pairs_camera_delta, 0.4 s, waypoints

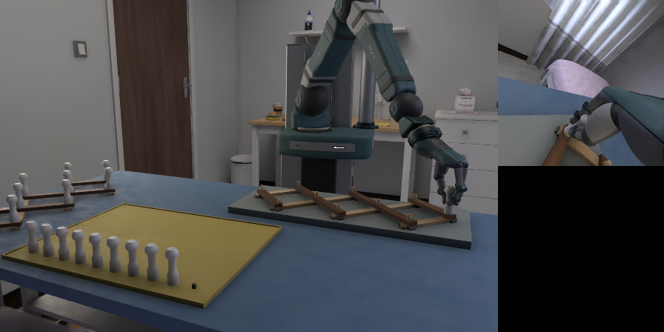R 442 73 934, 6 100 8, 36 5 -93, 3, tips 16 34 124, 25 51 126, 6 54 124. Base. Camera 1127, -1 -98 -22

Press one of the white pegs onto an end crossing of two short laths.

position x=+1 y=-2 z=+0 grip=-1 thumb thumb_x=+0 thumb_y=-1 thumb_z=+0 index index_x=+0 index_y=+2 index_z=+0 middle middle_x=+0 middle_y=+1 middle_z=+1 | base forward=+0 left=+0 turn_left=+0.0
